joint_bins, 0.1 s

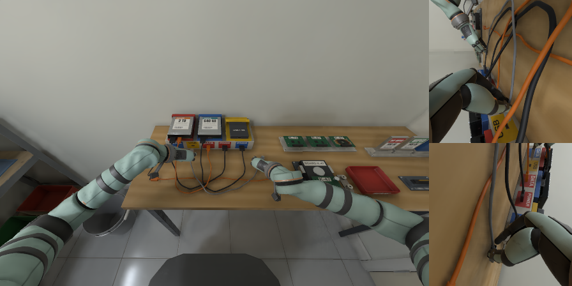R joints 35 57 -51 122 19 -64 26, 506 -199 832, 63 -37 -68, 54 84 4, 5, tips 12 27 104, 13 52 105, 6 36 62. L joints 35 41 -32 111 72 -62 -41, 519 100 861, 64 -6 -77, 6 100 -2, 0, tips 13 -32 106, 15 -44 106, 5 -37 57. Torso joints 226. Base. Head 0 40. Camera 154 0 1348, 67 0 -74, 0 -100 0

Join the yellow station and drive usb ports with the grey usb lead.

128 124 129 127 128 120 132 17 128 128 128 128 128 128 128 128 128 128 128 128 128 128 128 128 0 128 128 128 128 128 128 128 128 128 128 128 128 128 128 128
